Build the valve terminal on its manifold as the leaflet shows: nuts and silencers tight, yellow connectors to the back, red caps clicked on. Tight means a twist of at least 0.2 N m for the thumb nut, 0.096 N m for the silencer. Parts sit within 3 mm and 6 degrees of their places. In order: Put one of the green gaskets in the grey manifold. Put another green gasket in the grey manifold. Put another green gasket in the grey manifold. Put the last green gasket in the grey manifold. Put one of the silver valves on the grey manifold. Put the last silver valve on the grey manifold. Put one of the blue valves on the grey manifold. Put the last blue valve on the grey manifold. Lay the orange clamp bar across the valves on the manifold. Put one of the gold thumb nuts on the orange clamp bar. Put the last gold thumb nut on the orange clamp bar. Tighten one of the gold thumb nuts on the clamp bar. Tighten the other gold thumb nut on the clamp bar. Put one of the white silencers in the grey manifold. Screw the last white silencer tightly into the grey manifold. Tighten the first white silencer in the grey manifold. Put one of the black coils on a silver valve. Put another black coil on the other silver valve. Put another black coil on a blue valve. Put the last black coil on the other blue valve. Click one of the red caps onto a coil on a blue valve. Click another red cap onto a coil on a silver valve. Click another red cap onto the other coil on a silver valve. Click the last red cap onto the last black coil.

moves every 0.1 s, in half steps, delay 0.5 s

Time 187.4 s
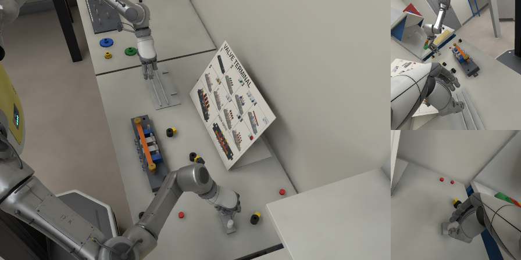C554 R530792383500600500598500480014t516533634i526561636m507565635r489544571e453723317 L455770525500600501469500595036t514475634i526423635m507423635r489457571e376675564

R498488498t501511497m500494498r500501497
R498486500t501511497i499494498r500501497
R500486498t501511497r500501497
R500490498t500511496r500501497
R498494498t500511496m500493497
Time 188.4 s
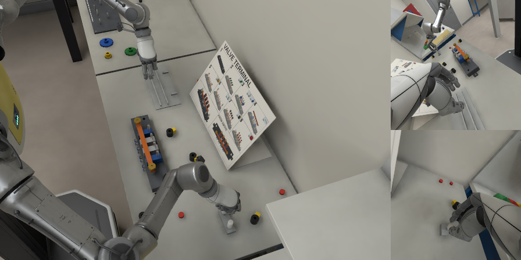C554 R530789383500600500598500480011t516536634i526561635m507564635r489545562e453722316 L455770525500600501469500595036t514475634i526423635m507423635r489457571e376675564

R494484503t501513496
R490472512500498500500t501513496
R475460532500494500500t501514495i498494497m499492496e513486504
R460454553500488500500t501514495i498493497e516486510
R446454571500484500500t501514495e515494518
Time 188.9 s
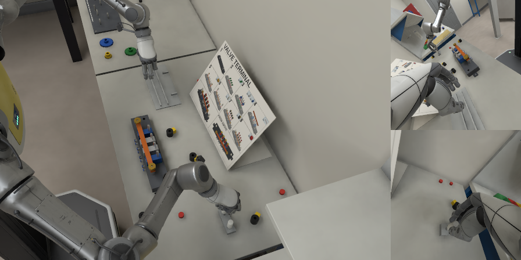C554 R530789383500600500598500480010t516536634i526560635m507564635r489546560e453722316 L455770525500600501469500595036t514475634i526423635m507423635r489457571e376675564

R440460580500482502500t501514496e515502528
R436466585500482502500t500514496e516506536 L498498498
R436470585500482502500t500514496
R437474587500480502500t500514496
R436478585498480502500t500514496
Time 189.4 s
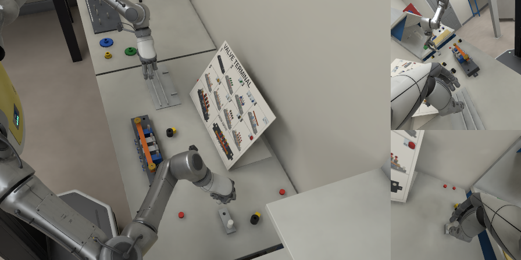C554 R524780391500600500599500486010t516536634i526560635m506564635r489546560e455720316 L455770525500600501469499595036t514475634i526423635m507423635r489457571e376675564

R437480587498480502500t500514496e519510558
R435482587500482502500t500514496e519508560
R435484587500482502500t500514496e516510562
R436486585500480502500t500514496e512510567
R435488587500480502500t500514496e509510571
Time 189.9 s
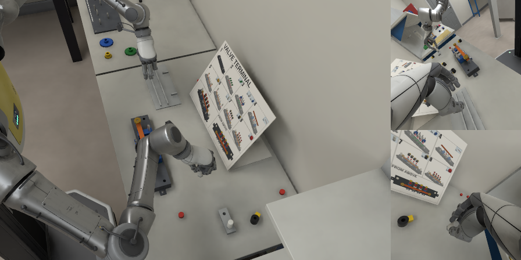C554 R506772415499600499600501504010t516536634i526560635m506564635r489546560e458723327 L455770525500600501469500595036t514475634i526423635m507423635r489457571e376675564

R434492585500480502500t500514496e507512574
R435494587500480502500t500514496e504512576
R434496585500480502500t500514496e502510579
R435498587500482502500t500514496e498506579
R434502585500482502500t500514495e494506580
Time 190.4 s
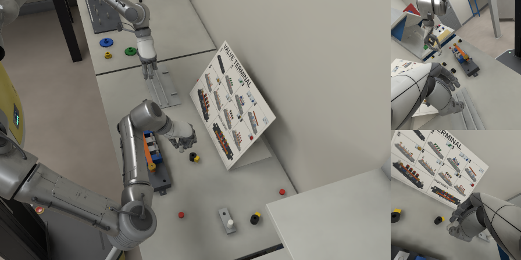C554 R491769436499600499598502520010t516536634i526560635m506564635r489546560e461725340 L455770525500600501469500595036t514475634i526423635m507423635r489457571e376675564

R436506585500480502500t500514495e490506578
R436512583500480500500t500514496e488506579
R436520583500482500500t499514496e482508578
R440528580502482502500t499514496e477510572
R448544567502484502500t499514496e474514557
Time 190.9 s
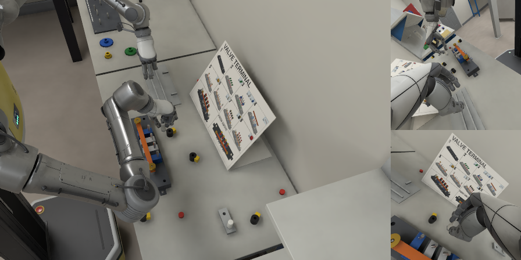C554 R472768461497600498593503538010t516536634i526560635m506564635r489546560e461728365 L455770525500600501469500595036t514475634i526423635m507423635r489457571e376675564

R461554549502488500500t499514496
R478552526502494500500t499514495
R491542507t499514495
R498526498t499514495
R499514496t499514496
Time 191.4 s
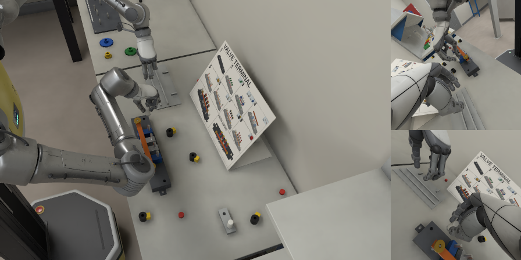C554 R456775482497600496585505552010t516536634i526560635m506563635r489546560e456730384 L455770525500600501469500595036t514475634i526423635m507423635r489457571e376675564

R497506496t499514496
R500504498t499514496
R500502498t499514496
Rt499514496
Rt499514496
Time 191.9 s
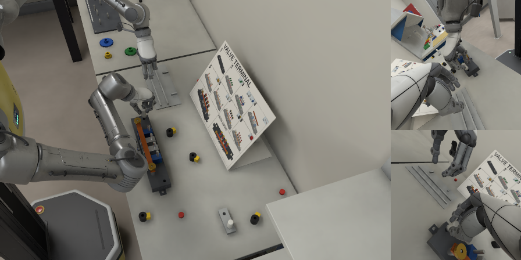C554 R453785486497600497584504554010t516536634i526560635m506563635r489546560e452734386 L455770525500600501469500595036t514475634i526423635m507423635r489457571e376675564

Rt499514495
Rt499514495
Rt499514495
R499498496t498514496
Rt498514496
Rt498514496i498493497
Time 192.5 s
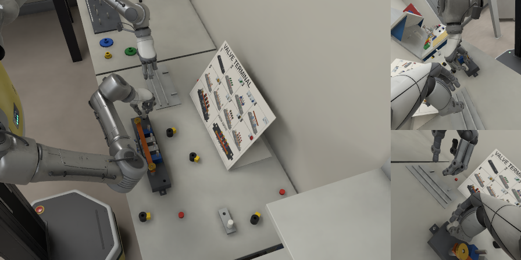C554 R453786486497600497584504554010t516536634i526560635m506563635r489546560e452734386 L455770525500600501469500595036t514475634i526423635m507423635r489457571e376675564

Rt498514496
Rt498514496
Rt498515495m500493497
R497498496t498515495
R497500496502498500500t498515495
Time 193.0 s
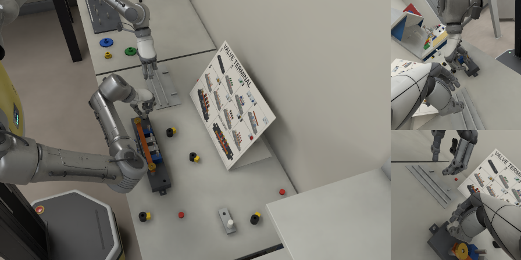C554 R453786486497600497584504554010t516536634i526560635m506563635r489546560e452734386 L455770525500600501469500595036t514475634i526423635m507423635r489457571e376675564

R497502496t498514496
R497504496t498514496
R497504496t498514496
R498506498t498515495
R500504498t498515495
